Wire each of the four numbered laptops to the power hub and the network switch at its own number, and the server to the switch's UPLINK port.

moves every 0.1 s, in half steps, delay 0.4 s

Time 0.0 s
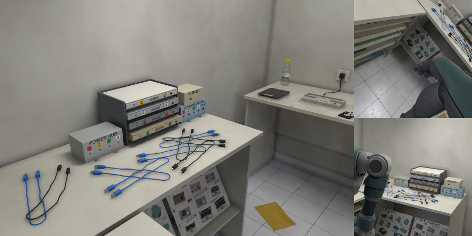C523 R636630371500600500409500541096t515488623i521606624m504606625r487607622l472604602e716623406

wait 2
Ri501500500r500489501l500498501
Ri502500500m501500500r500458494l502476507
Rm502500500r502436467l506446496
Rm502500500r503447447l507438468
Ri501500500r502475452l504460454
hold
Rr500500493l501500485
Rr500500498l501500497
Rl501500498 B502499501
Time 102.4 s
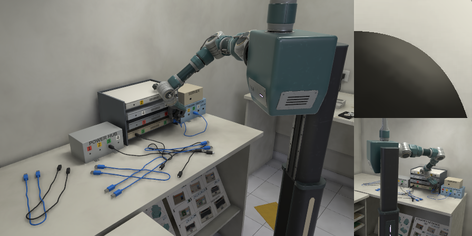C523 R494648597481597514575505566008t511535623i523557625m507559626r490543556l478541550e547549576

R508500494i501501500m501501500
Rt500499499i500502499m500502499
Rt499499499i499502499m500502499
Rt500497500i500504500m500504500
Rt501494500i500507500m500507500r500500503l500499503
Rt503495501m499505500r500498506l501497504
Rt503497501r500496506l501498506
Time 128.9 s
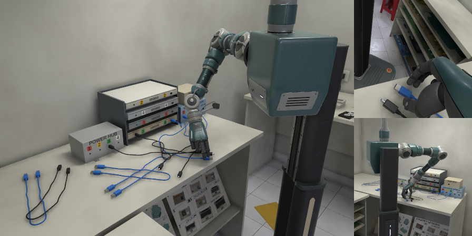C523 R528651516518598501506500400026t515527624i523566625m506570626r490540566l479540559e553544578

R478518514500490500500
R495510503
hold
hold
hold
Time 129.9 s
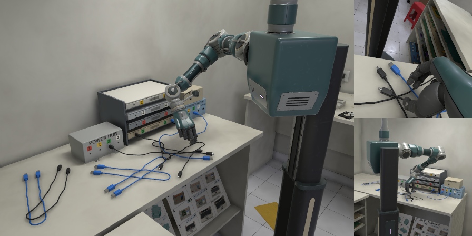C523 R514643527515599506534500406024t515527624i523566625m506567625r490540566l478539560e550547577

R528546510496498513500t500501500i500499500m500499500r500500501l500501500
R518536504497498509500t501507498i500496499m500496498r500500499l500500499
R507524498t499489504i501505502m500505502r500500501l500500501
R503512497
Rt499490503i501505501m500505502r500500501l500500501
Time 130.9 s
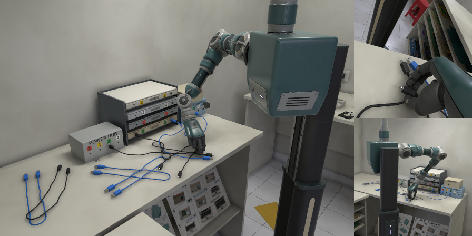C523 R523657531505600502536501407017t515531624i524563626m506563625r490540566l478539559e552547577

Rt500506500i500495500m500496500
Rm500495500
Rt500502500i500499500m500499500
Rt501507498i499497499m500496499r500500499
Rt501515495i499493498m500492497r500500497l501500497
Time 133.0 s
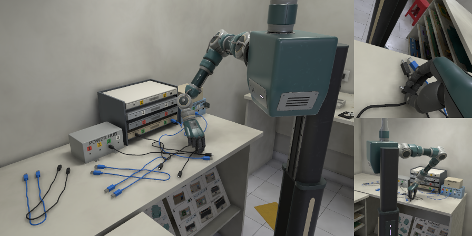C523 R522657530505600502536500407009t515536624i524559625m506559625r490541557l478541551e552547577

R437460481506452500500m500487494
R436472483508450501500
R438478483508448501500t503525489i498488496e440552478
R440484484508446501500t503524490m499488494e436550472
R442488485508446501500t502523490i497489496
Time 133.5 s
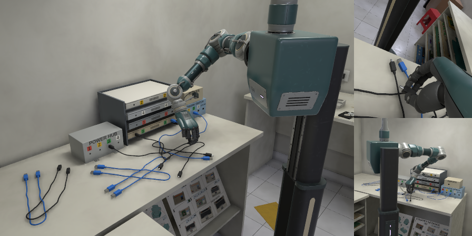C523 R512644528503600506556503417007t515537624i524559625m506559625r490543556l478541551e550547577

R448492485508448503500t502522491i497489496
R448494487507448504500t502521492i498490497m498489495
R449496487507446504500
R449498487507446504500t502520492
R448498487506446506500m500490495
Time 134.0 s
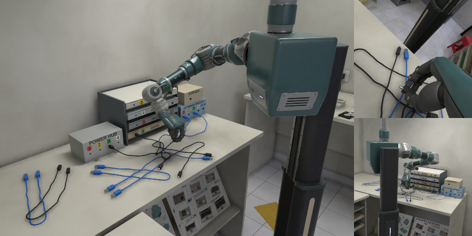C523 R495639525497599513588508454007t516537624i524559625m507559625r490543556l478541551e535561570

R447500489504446506500t502519492i498491496
R446502490504448506500t501519493m500491496
R444504492504448508500t501518493i498491497
R440506490504448508500t502521491i498490496m499490495
R437510492504448508500t502524490i498489496m499488494
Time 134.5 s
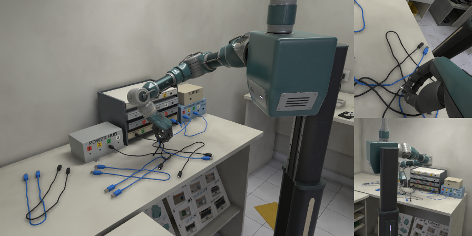C523 R479639522486598514599514503008t516537624i524559626m506559625r490543556l478541551e521568561

R434512495501450509500
R435518497500456506500t502524490i499488496
R443520500500464506500t502525489
R458522505501474504500
R475516506501486504500t502524490
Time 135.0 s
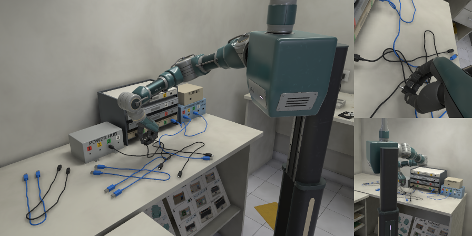C523 R462641520475597507585518550007t516537624i523559625m506559625r490543556l478541551e511570553

hold
hold
R503498499500500500500t502522491i498490496m499489495
hold
Rt502521491
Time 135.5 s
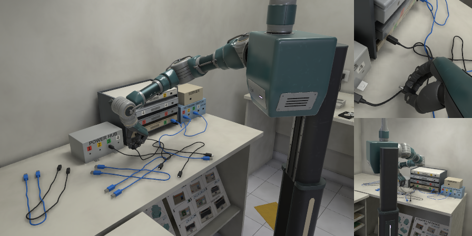C523 R450646521470596500569521569007t516537624i524559625m507559625r490543556l478541551e507571548

R497502503t502521492m499490495
R485504514
R473508525t502522491m499489495
R463510536500502500500
R459510539
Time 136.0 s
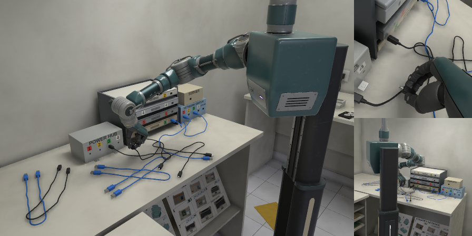C523 R449646521471596500569521569007t516536624i524559625m506559625r490543556l478541551e507571548

R465508537500502500500
R472506527t503523490
R481500519
R490498511
R494498506
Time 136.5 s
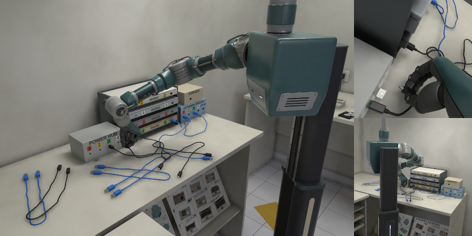C523 R440649530471596501570521568007t515536624i524559625m506559625r490543556l478541551e505571546

R496498505t502524490i497488496m500488494
R497498503
R497498501
R497498501
R497498503t502523491
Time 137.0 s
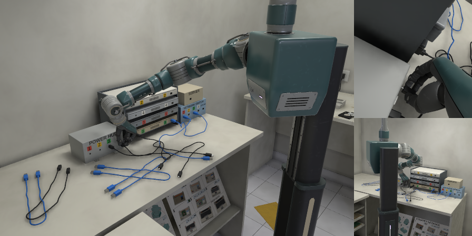C523 R436650534471596501570521568007t516537624i524559625m506559625r490543556l478541551e503571544

R497498503i498489496m499489495
R499498504
R499498504t503522491
Ri499490496
Rt503521491m499490495
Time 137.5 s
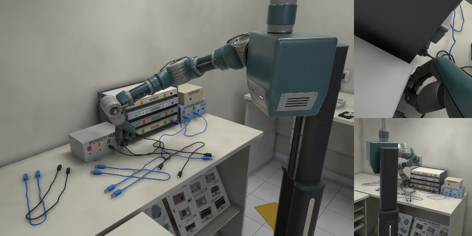C523 R435650535471596501570521568007t515536624i523559625m507559625r490543556l478541551e502571543

Rt503521492
hold
R499498502t504523491i499489496m499488495
R499500502501502503500t504524490
hold
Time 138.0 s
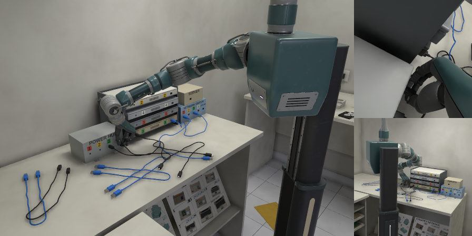C523 R435650535471596500570521568007t515537624i523559625m507559625r490543556l478541551e502571543

R497498503i498489496
R496498505
R496498505
R496498505t505523491
hold
hold
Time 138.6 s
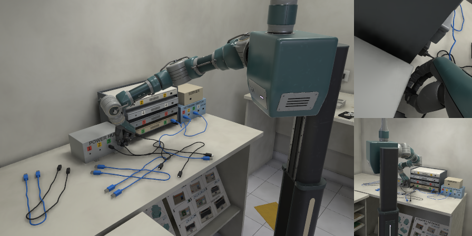C523 R435650535471596501571521568007t514537624i524559625m506559625r490543556l478541551e502571543

R495498503t507534482i497484493m499483491
R494498504t509545471i495477489m499476486
R491496508t509546470
R489496509i495476488
R486496510
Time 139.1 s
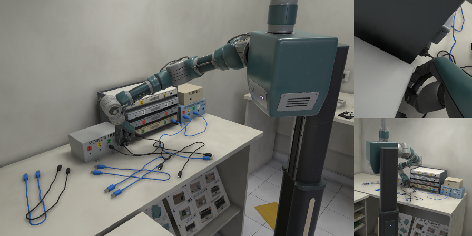C523 R434650536471596501571521568007t515537624i524559625m506559625r490543556l478541551e502571543

R484496511
R483496513503500505500i497474488
R485498512t509545471i498474488
R487498508
R487498508
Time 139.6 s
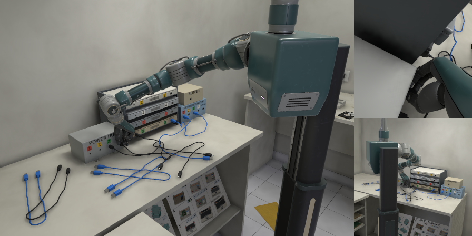C523 R433650536472596501571521568006t513538623i522560625m504559625r490543556l478541551e501571542

hold
hold
R496500501499500502500
R504500493500500500500
R504500493
hold
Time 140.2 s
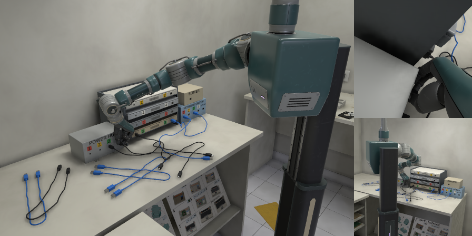C523 R433649537471596501571521568006t512539623i521560625m504560625r490543556l478541551e501571541

R504500495
hold
Rt506536480i498480491m501481490
R501500496t502513495i500493498m500493497
Rt500499500i500501500m501500500
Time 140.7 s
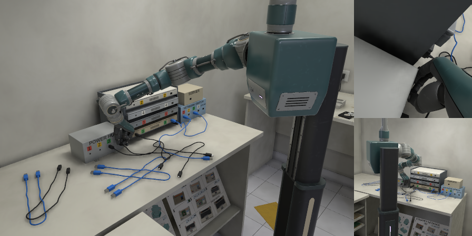C523 R433649537471596501571521568006t513538623i522560625m504559625r490543556l478541551e502571542

Rt500499500i500501500m504502500
Rt500499500i499502500m501502500
Rt500498500i499502500m500502500
Rt500493500i500505500m501505500r500499501l500499501
R503498499t501491500i501507499m501507499r500498504l500499504
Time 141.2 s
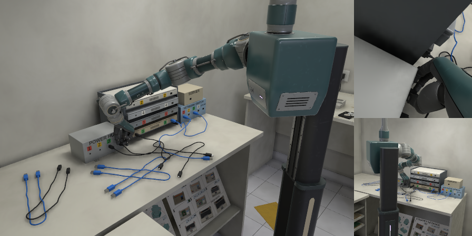C523 R433649536471596501571521568009t514537624i523561626m503561626r490543556l478541551e502571542

Ri501505500m502505500l500499503
Rt501496501i501501500m502501500r500498504l501499506
Ri501498500r500499505l501499504
Rl501499504
Rm500499500r500501503
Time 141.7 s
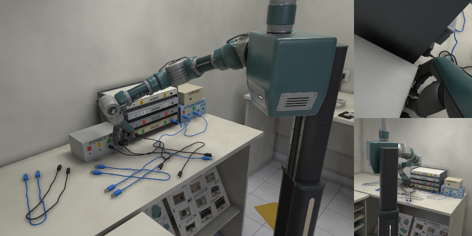C523 R433650536471596501571521568023t514529624i522568625m505567625r490541559l478540553e502571542

Rr500500502
R506498496i500499500l500500501
R522490484
R541484474500504500500r500500501
R558480467501518498500
R569478464501532496500
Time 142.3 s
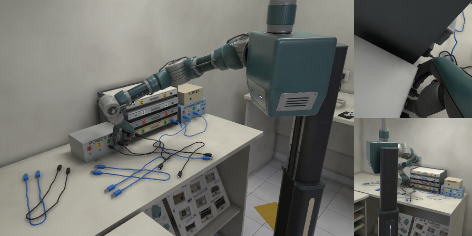C523 R433650536471596501571521568025t515527625i524567625m506567625r490540565l479539559e502571542

R571480465501544496500
R571484471502550494500
R567488476502552494500
R562488479500554494500
R559490482500554494500
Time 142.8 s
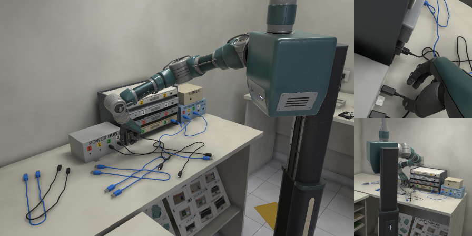C523 R444646530472596505579520558025t515527625i524566625m506567625r490540566l478539560e506571547

R556490483499554496500e517494518
R556492485499554496500e516484522
R554492489499554496500e521488524
R553494488497554495500e529494527
R553494488497554495500
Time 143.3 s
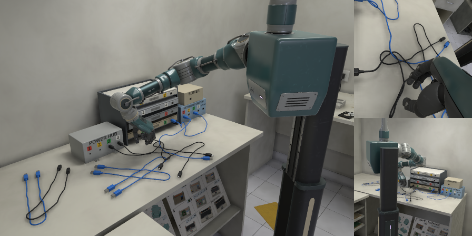C523 R462642524482597517598516515025t515527625i524566625m506567625r490540566l478539560e510573551

R552494490497554495500
R552494490497554495500
R553496493497554495500
R553496493495554496500
R555496493494554498500
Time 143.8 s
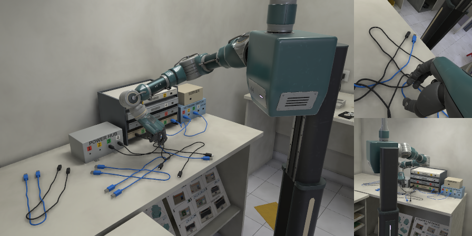C523 R477641521496597522593512465025t515527625i524566625m506567625r490540566l478539560e517570558

R556496491496554499500
R558498492497554497500
R561500493494554498500
R565500494494552498500
R569502496496550499500
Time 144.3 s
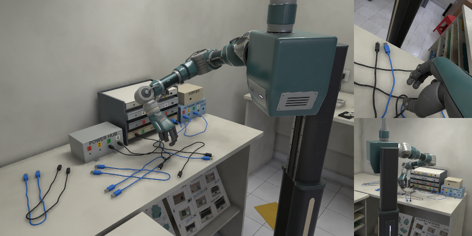C523 R491640519510598517564507424025t515527625i524566625m506567625r490540566l478539560e531565568

R570506494496548501500
R569510496496542501500
R554514497497530501500
R537516496497520501500
R520512496498510499500
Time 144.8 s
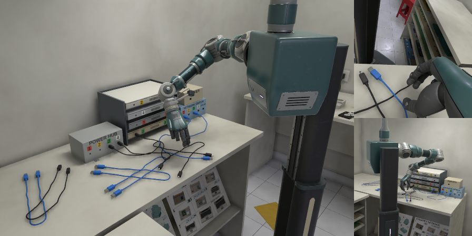C523 R508640517518598507520503402025t515527625i524566625m506567625r490540566l478539560e547550576

hold
hold
hold
hold
hold
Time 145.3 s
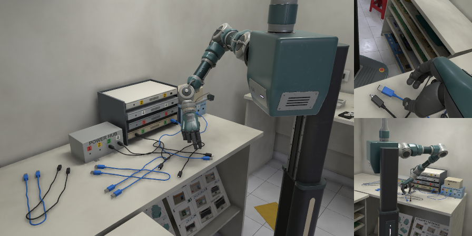C523 R521643516519598499495500400025t515527625i524566625m506567625r490540566l478539560e554540578

R501500496
hold
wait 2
R511512497502504501500
R525528496502506501500
R531538496500506500500
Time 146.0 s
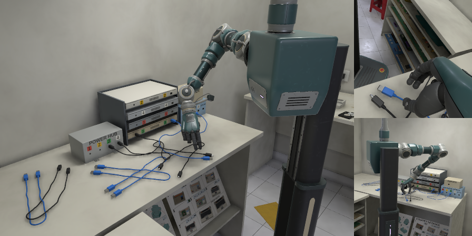C523 R521643516519598499495500400025t515527625i524566625m506567625r490540566l478539560e554541578

R528540497499506502500
R520538496
R512534496502502501500
R505526497
R503518497
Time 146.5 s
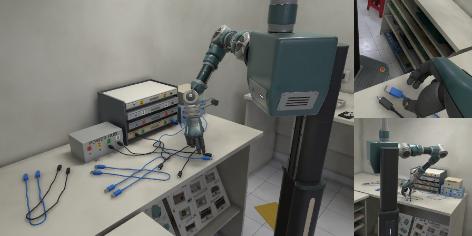C523 R525649516519598499491500400025t515527625i524566625m506567625r490540566l478539560e554542578

R503510499
R504504499
R505500497
R508500496
R508502496
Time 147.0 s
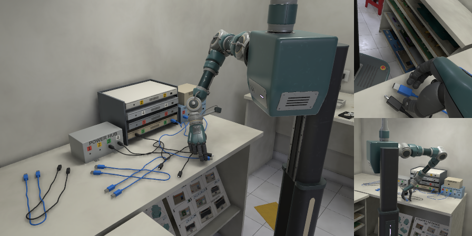C523 R528657515518598499490501401025t515527625i524566625m506567625r490540566l478539560e552547577

R507502498
hold
hold
Rm500501501
hold
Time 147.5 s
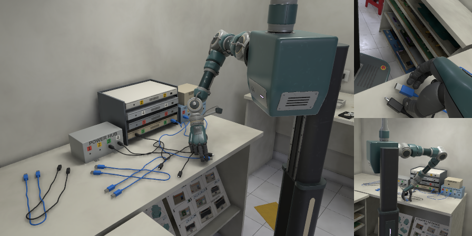C523 R529657515518598499490501401024t515527625i524566625m506566625r490540566l478539560e552547577

Rt500504500i500497500m500498501
Rt500506500i500495500m500496500
R504502499499500497500t500506500m500495500
Rt500503500m500498500
Rt501506498i500497499m500498499r500500499l500500499
R503502499t501513496i499494498m500494498r500500497l500500497
Rt502520493i499491497m500491497l501500497
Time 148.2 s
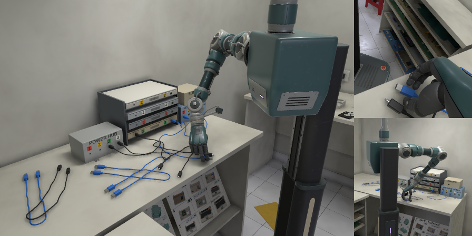C523 R529657515518598499490500401020t515530625i524564625m506564625r490540566l478539560e552547577

Rr500500497
Ri499491497m499492497r500500497l501501497
hold
Rt501517494r500500497
R501498498t502520492i498490497m500490496r500500497l500500498
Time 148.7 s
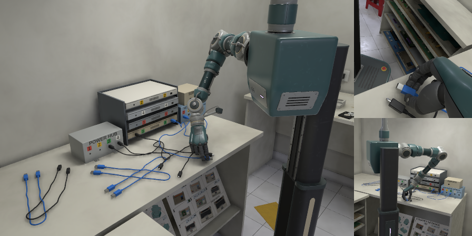C523 R529657515519598498489500401011t515535624i523560625m506561624r490540564l478539557e552547577

R499480502502498501500t504531485i497484494m499485493l500500498
R499458508502492501500t504530486r500501497l500501498
R496444518500478500500t502523490i498487495m499488495l500501498
R492440529500464500500
R490448537500454500500t502524490r499501499l500501499
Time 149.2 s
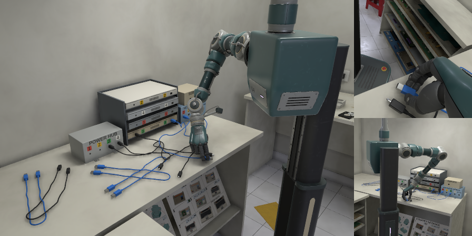C523 R529657515519598498489500401010t515535624i524560625m506560624r490540560l479540554e553547577

R490458541500448500500t503526489i497486495m500487494
R490466543501446498500t503528487i497485494m500486493r500502499
R490470543501446498500
R493476540501446498500
R493480540500446500500t503527488
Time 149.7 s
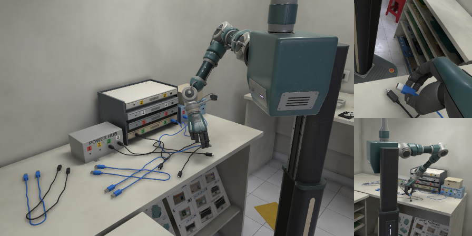C523 R528644522518598503514500401009t515536624i524560625m505560625r490541557l478541551e555538578

R492482537500446500500
R491482539503446499500
R493484540503446499500t502526489i498486495m499487494
R494488538502446501500
R494488538502446501500
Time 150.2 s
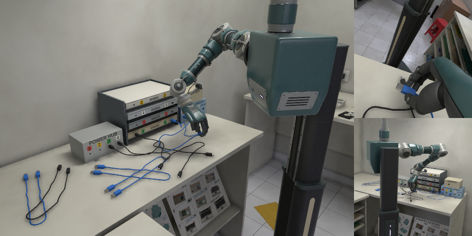C523 R525637535515598511561500421009t515536624i523560625m506560625r490543556l478542551e554540578

R493488540502444501500t502525490i498487495
R493490540503444499500t502522492i498489496m499489495
R493492540503446499500t502524490i498488495m499488494
R492492542500446500500t502523491m499489495
R494492544500446500500t502520492i498490496m500490495
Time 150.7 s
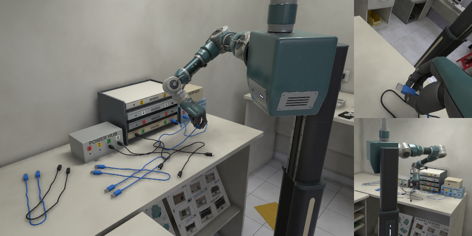C523 R522633546507598518592501461009t515536624i524560625m506560625r490543556l478542551e552543577

R493494546502446501500t501516494i498492497m500492496
R490496549502446501500
R487498551502446501500t501518494i499491497
R486500554502448501500t502520493i499490497m500491496
R485504556502452501500t502523491i499489496m500490495
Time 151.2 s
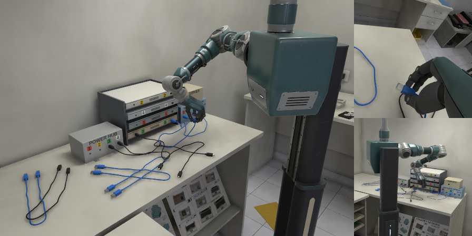C523 R519631558497598520599500512009t515535624i524560625m506560625r490543556l478542551e552542578

R484508554502456501500t502526489i498487495m500488494
R483512543500466500500t503527488i498486495m499487494
R486514529500478500500t503528488
R493510515t503527488
R499502502502496501500t502520492i497490496m499490496r499501499
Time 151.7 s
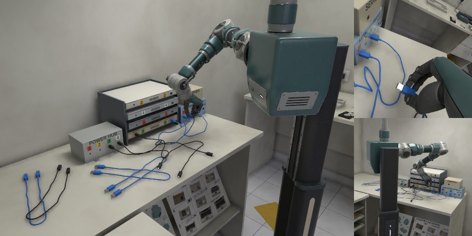C523 R514631573488598517582500557010t515535624i524559625m506560624r490543556l478542551e556535578

Rt501517494i498492497m499492497
Rt501516495
hold
R500500500
R490502509499502502500t501516494i498493497
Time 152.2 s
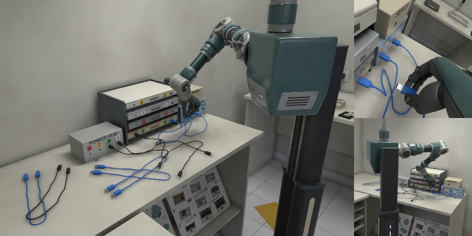C523 R511634580486598515570499571009t515535624i524559625m506560625r490543556l478542551e556534578

R479502518501502503500m500493497
R469502530503502503500t501515495
R462502538t501516494i499492497
R462502538501500503500t502519493i499490497m500491496
R466502531501500503500t502520493
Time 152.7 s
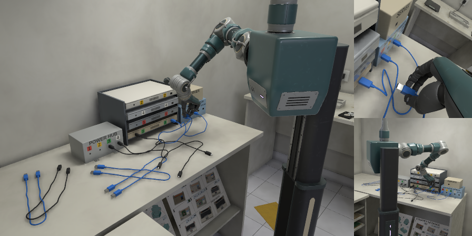C523 R510634581485598515570500571010t515534624i524559625m506559625r490543556l478542551e556534578

R478500522t502521492m500490495
R487498515
R490498509501500503500t501520493m499491496
R494498504
R497498503t501519493
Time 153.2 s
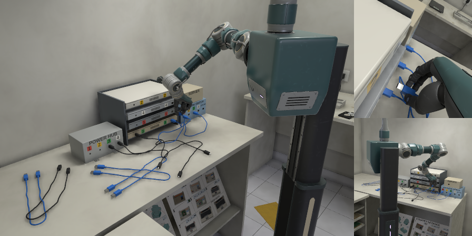C523 R500635591483597517571500571010t515535624i523559625m506560625r490543556l478542551e554539578

R499498504t501518493
R497498503t501518494i499491497
R497498503m500492496
R497498503
R494498504t502520493m500491496
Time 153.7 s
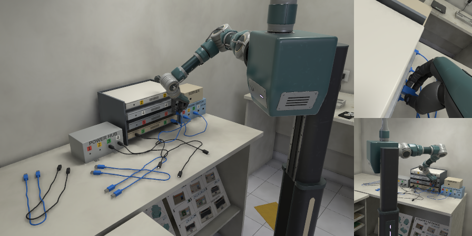C523 R497635594482597517571500571010t515535624i523559625m506559625r490543556l478542551e553541578

Rt503522491i498490496m499490495
Rt504524490i498489496m499489495
hold
Rt504524490i498488496m499488495
Rt504525490
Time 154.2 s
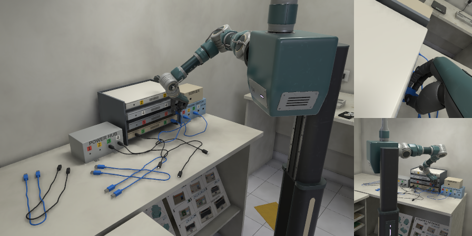C523 R497635595483597517571500570010t514534624i524559625m507560624r490543556l478542551e552542578

Rt505530487i497485494m499485493r500500501
R494498504t507543475i496477489m499478488
R489498507t508545472i496476488m499477487
R486498510t509547471i497475488
R484496511501500503500t509546471m499476486r500500499
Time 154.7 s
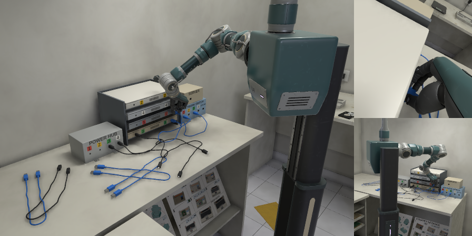C523 R496635595483597517571500571009t514535624i524559625m506560624r490543556l478542551e552542578

R478496514503500505500
R472496514
R470496513503500505500
R469494511t510546470m500477487
R466494512
